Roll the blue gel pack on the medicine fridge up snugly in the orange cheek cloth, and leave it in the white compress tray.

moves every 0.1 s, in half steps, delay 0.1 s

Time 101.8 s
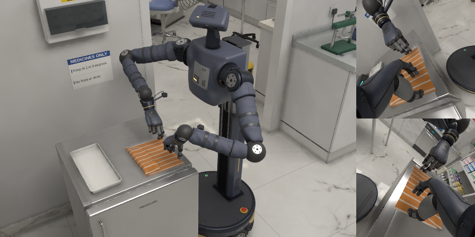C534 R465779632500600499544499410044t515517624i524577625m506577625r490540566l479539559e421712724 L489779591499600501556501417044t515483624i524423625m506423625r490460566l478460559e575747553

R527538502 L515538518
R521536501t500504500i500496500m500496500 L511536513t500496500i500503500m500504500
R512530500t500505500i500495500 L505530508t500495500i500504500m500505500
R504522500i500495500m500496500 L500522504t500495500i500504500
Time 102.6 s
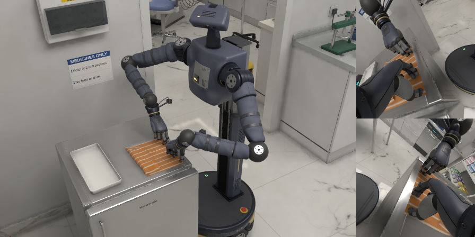C534 R471789632500600499544499410034t515521624i524569626m506571625r490540566l479539559e423720721 L491789596499600501556501417033t515478625i524429625m506430625r490460566l478460559e578750557

R500506493t500504500i500495500m500496500 L495506504t500495500i500504500m500505500
R500506493t500505500i500495500m500496500 L494506506t500495500i500504500m500505500
R501506494t500505500i500495500m500496500 L494506506t500495500i500504500m500505500
R501506494t500505500i500495500m500496500 L495506504t500494499i500504500m500505500
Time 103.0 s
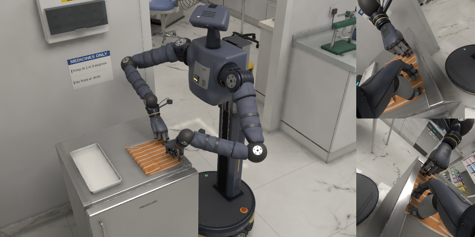C534 R471789630500600499544499410026t515523624i524563625m506566625r490540566l479539559e422721720 L490789597499600500556501417024t515475625i524434625m506436625r490460566l478460559e577751557

R501508494t501505500i500495500m500496500 L495506504i500504500m500505500
R501508494t501506500i500494500m500496500 L495506504t500495500i500504500m500505500
R499508495i500494500m500496500 L493504503i500504500m500505500
R500508493t500506500i500494500m500496500 L493504503t500497500i500504500m500505500
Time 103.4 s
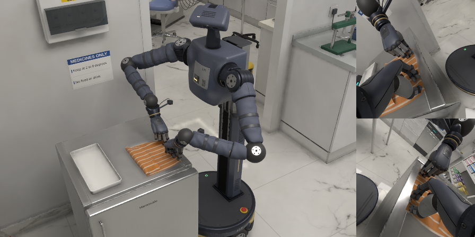C534 R472789629500600499544499410017t515527625i524557626m506561625r490540566l479539559e422721718 L489789598499600500556501417014t515470624i524439625m506442625r490460566l478460559e576752557

R500508493t500506500i500494500m500495501 L494506506t500495500i500504500m500505500
R501508494t500506500i500494499m500495500 L495506504t500495500i500504500m500505500
Rt500507500i500495499m500495500 L496504502i500504500m500505500
R499506497t500508500m500494500 Lt500495500i500504500m500505500
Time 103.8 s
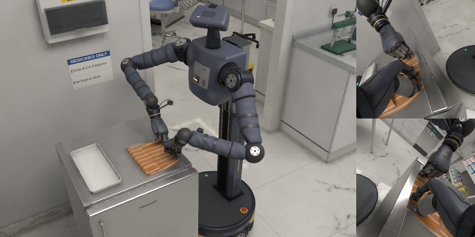C534 R472789628500600499544499410006t515532625i524550626m506556626r490540566l479539559e422721717 L488789599499600501556501417004t515465624i524443625m506448625r490460566l478460559e575752558

R495500497t501508499m500495500 L497496498t500495500i500505500
R492490498t501509499m500494500 L494486494t500495500i500505500
R488472497t501509499 L492470490t500494500i500505500
R488462497t500508499 L492462490t500493499i499505499
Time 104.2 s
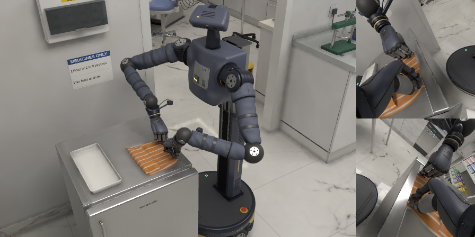C534 R472788627500600499544499410000t515537625i525548625m506550626r490540566l479539559e422721717 L488788598499600501556501417000t515462625i524449626m507451626r490460566l478460559e574752557

R491474499t501512496i498495498m499494497r500500499 L496474495t500493499
Rt502521492i496491496m498489494r500500497l500500497 Lt500494499i499502499m500503499
R500498500t503527489i495489495m498486492 L500500500t501489496i498505498m499507497r500500498l501500499
Rr500500497e498492496 Lt500498499i500498500m499499499r500500497l501500498
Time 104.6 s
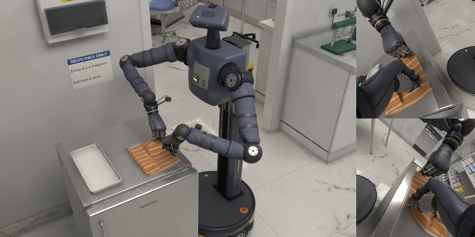C534 R470783627500600499544499410000t514538626i524547625m506550627r490540565l479539559e421718718 L487783597499600501556501417000t515459626i524451625m507451627r490460566l478460559e572751556

Rr500500497l501501498 Lt500497499m499498499r500500498l500500499
Ri498489495l501501498 Lt500497499r500500501
Rr500500497l501501498 Lt501494498i500499500m500500499r500500501l500500501
Rr500500497l500500498 Lt501493498m500502499r500499500l501500500
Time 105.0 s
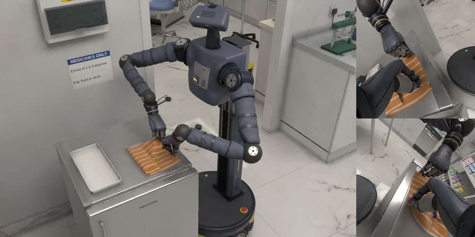C534 R470783627500600499544499410000t514539625i521548625m506550627r490540562l479540556e421716717 L486783597499600501556501417000t515460625i523452625m506450626r490460564l479460558e572751556

Rl500500498 Lt501496498i500499500m500501499
Rr500501497l500500498 Lt501496499r500500499
Rl500501498
Li500498500
Rr500501499l500501499 L502502501t501503500i501493501m500493501r500500501l500500501
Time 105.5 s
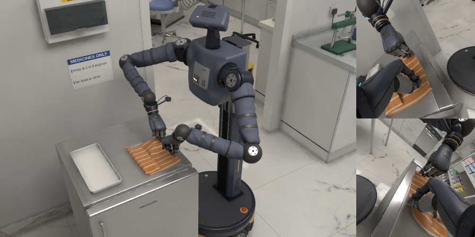C534 R470783627500600499544499410000t514538625i524547625m506550627r490541557l478541552e421716717 L486783597499600501556501417000t514460625i523452625m506450625r490460564l479460558e572751556

L501504503t501515500i502480502m500483501
Rr500501499 L501506505t501522500i501477501m500480501r500500502
Rr499501499 L501506505t500520499i501479500m500480499l500500501
L501506505i499486498m500488499
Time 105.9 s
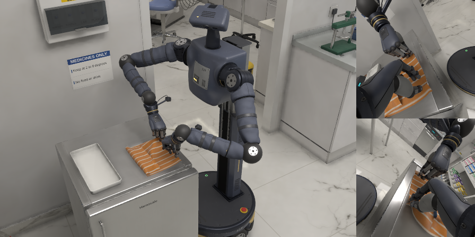C534 R470783627500600499544499410000t514538625i524547625m506550627r490542556l478542551e421716717 L487784598499600501556501417027t515475625i524434627m506433626r490460566l479460559e572751556

Rr499501499 L502506504
L502504504
L501504503
Rr500501500 L500504504
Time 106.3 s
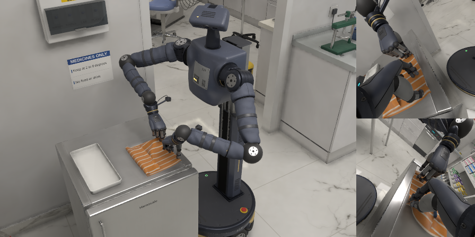C534 R470783627500600499544499410000t514538625i524547625m506550627r489542556l478542551e421716717 L487785599499600501556501417044t515483624i523424625m506424625r490460566l479461559e573752557

L500506504
L502506504
L502508504
L501512503
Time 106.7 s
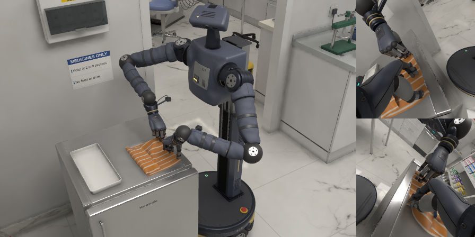C534 R470783627500600499544499410000t514538625i524547625m506550627r490543556l478542551e421716717 L487786599499600501556501417044t515483624i523424625m506424625r490460566l479461559e573752557

L501518503t500495500i500504500m500505500
L499516502
L498512503t500495500i500504500
L497506505t500496500i500504500m500505500
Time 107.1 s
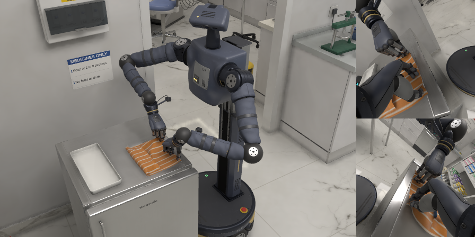C534 R470783627500600499544499410000t514538625i524547625m506550627r490543556l478542551e421716717 L487789600499600501556501417037t515479624i523427625m506428625r490460566l479461559e574753558

L497504505i500504500
L495504504i500504500m500505500
L495504504t500495500i500504500m500505500
L495504504i500504500m500505500
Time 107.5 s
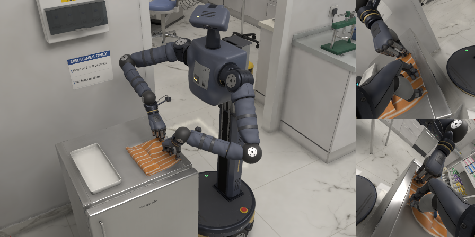C534 R470783627500600499544499410000t514538625i524547625m506550627r490543556l478542551e421716717 L486789601499600501556501417031t515478624i523432625m506433625r490460566l479461559e573754558

L495504504t500495500i500504500m500505500
L496504507t500495500i500504500m500505500
L496504507t500494500i500504500m500505500
L494504506t500494500i500504500m500505500
